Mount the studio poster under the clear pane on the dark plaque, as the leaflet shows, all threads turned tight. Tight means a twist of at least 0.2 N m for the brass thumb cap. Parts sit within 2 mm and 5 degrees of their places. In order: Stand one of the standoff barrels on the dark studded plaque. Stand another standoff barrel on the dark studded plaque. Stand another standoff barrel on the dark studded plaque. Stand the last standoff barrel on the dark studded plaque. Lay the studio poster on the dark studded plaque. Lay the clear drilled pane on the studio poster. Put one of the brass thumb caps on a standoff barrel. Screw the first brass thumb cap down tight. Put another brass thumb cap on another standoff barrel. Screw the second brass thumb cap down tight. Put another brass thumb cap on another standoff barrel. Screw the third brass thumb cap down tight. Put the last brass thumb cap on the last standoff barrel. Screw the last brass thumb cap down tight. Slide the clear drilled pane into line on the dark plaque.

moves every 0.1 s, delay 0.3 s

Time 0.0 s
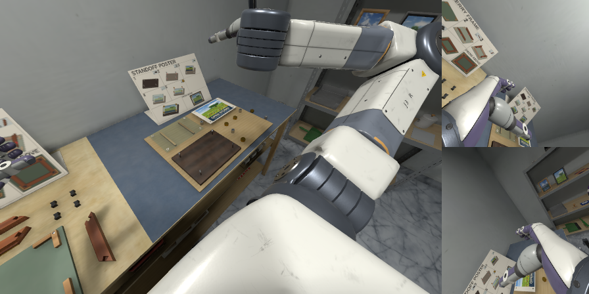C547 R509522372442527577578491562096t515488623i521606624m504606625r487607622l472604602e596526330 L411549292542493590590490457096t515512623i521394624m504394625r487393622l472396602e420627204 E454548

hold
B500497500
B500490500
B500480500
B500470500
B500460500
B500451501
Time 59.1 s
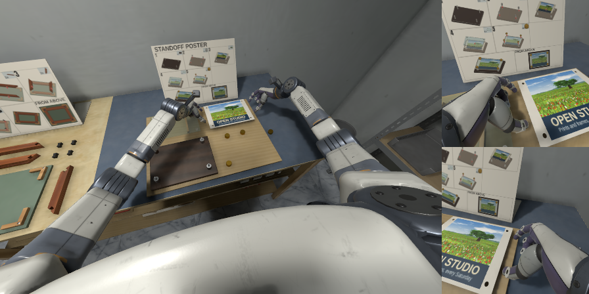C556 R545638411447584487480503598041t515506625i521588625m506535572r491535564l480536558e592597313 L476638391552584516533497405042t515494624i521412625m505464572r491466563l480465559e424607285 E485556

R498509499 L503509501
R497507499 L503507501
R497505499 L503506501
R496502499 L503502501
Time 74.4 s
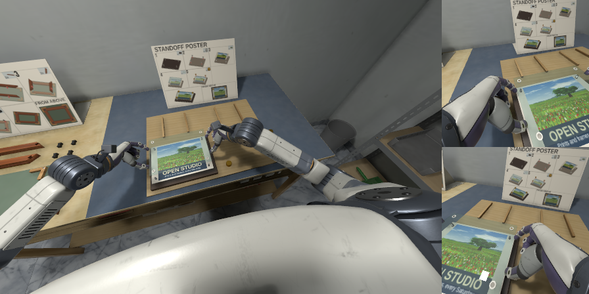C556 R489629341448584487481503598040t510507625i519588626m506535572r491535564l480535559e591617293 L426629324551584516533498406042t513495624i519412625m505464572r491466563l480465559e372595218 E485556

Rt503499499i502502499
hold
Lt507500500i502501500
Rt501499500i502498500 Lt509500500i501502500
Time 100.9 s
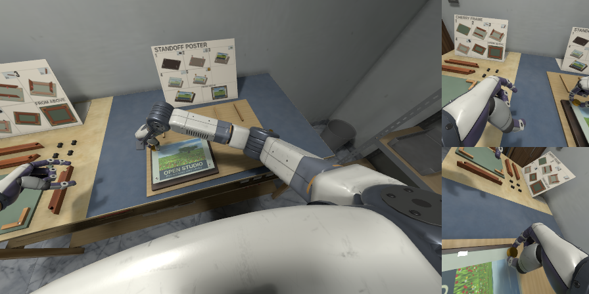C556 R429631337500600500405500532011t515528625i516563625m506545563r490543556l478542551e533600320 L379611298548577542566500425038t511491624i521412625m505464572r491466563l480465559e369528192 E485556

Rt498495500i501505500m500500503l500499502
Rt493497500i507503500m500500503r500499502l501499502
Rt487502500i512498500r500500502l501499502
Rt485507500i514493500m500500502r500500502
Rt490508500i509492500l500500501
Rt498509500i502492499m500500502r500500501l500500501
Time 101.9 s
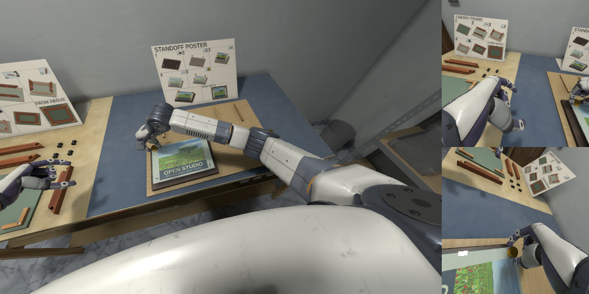C556 R430632337500600500405500532004t500533625i530558625m506545568r490542560l478541554e533600320 L379611298548577542566500425038t511491624i521412625m505464572r491466563l480465559e369528192 E485556

Rt509505499i494494497m500500501l501500501
Rt510506498i494494497
Rt511506498i493494497
Rt512507498i494493497
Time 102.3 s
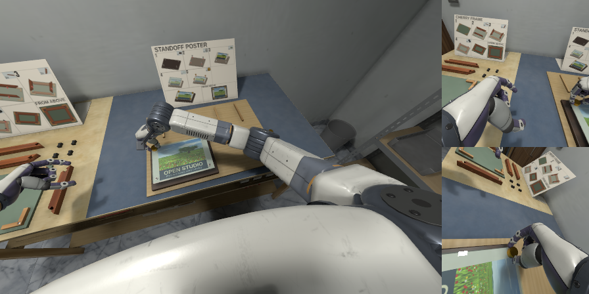C556 R430632337500600500405500532003t502533625i527558625m506545569r490542561l478541555e533600320 L379611298548577542566500425038t511491624i521412625m505464572r491466563l480465559e369528192 E485556

Rt512508498i494492497
Rt511510497i496491497
hold
Rt503499500i498501500
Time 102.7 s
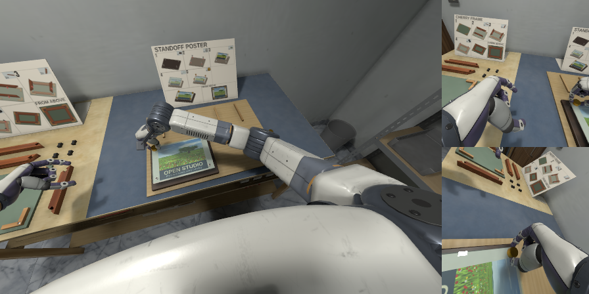C556 R430632337500600500405500532010t509529625i520562626m506545570r490542561l479541556e533600320 L379611298548577542566500425038t511491624i521412625m505464572r491466563l480465559e370528192 E485556

Rt502496500i499504500
Rt501496500i499504500
Rt496497500i503503500
Rt489501500i510499500
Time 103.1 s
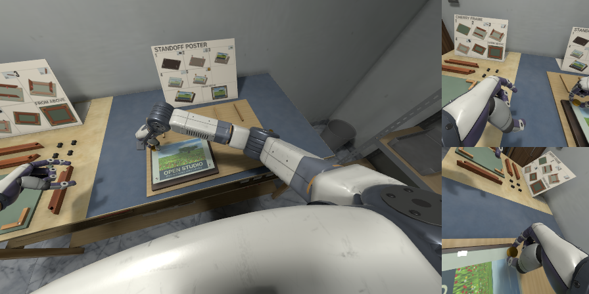C556 R430632337500600500405500532012t515527625i516564626m506545570r490542561l479541556e533600319 L379611298548577542566500425038t511491624i521412625m505464572r491466563l480465559e370528192 E485556

Rt484505500i514495500
Rt486508500i513493500
Rt494509499i506492499
Rt503510499i499491498
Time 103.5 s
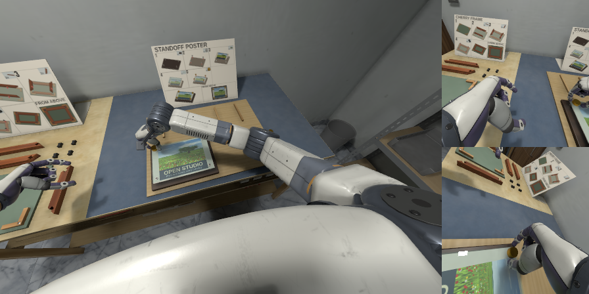C556 R430632337500600500405500532016t509524625i522567626m506545570r490542561l479541556e533600320 L379611298548577542566500425038t511491624i521412625m505464572r491466563l480465559e369528192 E485556

Rt508511499i494489497
Rt509506500
Rt509506500i495493498
Rt509506499i495494498
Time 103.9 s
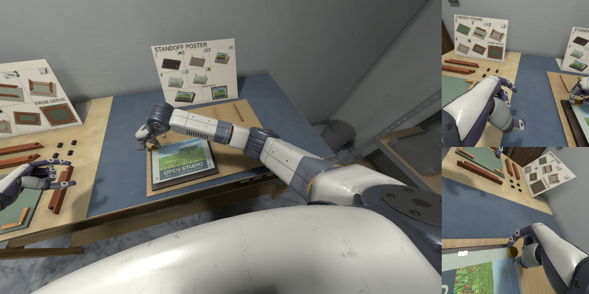C556 R430632337500600500405500532002t501534625i530557625m506545570r490542561l479541556e533600320 L379611298548577542566500425038t511491624i521412625m505464572r491466563l480465559e369528192 E485556

Rt510506499i494494498
Rt511506498i493494497
Rt512506498i493494497
Rt512508498i493493497
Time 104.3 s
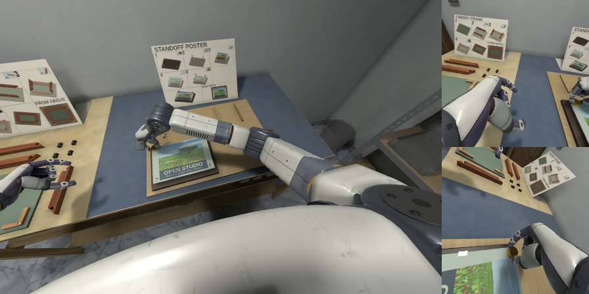C556 R430632337500600500405500532004t503533625i527558625m506545570r490542561l479541556e533600320 L379611298548577542566500425038t511491624i521412625m505464572r491466563l480465559e369528192 E485556

Rt511509497i494492497
Rt509511497
Rt504500500i498500500
Rt502497500i499503500
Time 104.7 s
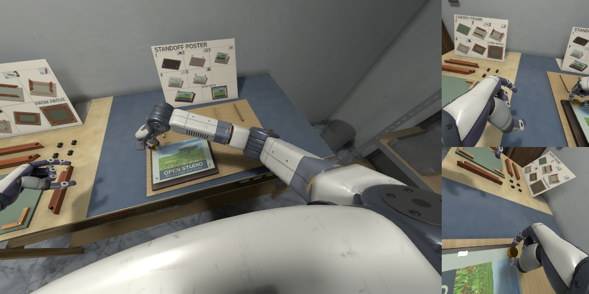C556 R430632337500600500405500532011t511528625i519563626m506545570r490542561l479541556e533600320 L379611298548577542566500425038t511491624i521412625m505464572r491466563l480465559e370528192 E485556

Rt501496500i499504500
Rt498497499i501503499
Rt492499500i508501500
Rt486503500i514497500
